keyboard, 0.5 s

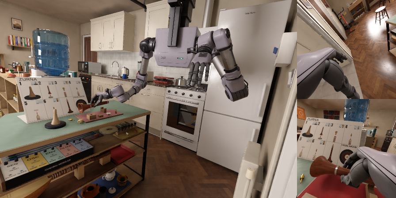R -394 292 1075, -51 82 -27, -74 -26 62, 21, tips 15 28 124, 22 64 125, 5 64 125, -12 59 121, -31 60 110. L 209 36 658, 0 100 0, 46 0 89, 96, tips 15 12 123, 26 -105 124, 5 -106 125, -16 -106 122, -40 -102 103. Base. Camera 377, 2 20 98, 100 -8 0

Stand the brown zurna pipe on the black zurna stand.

R> r13 x15 thumb 0 3 -1 index 0 -2 -1 middle 0 -1 -1
